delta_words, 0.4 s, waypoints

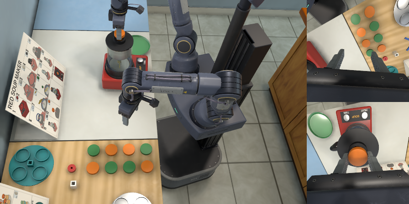R -64 973 997, 0 100 0, -2 0 -100, 46. L 3 1024 604, 0 100 0, -45 0 -90, 68. Base. Camera 2168, 7 83 55, 100 -9 0

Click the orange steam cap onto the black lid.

R down 12 tipaway 0 close 10 L right 0 B500500500
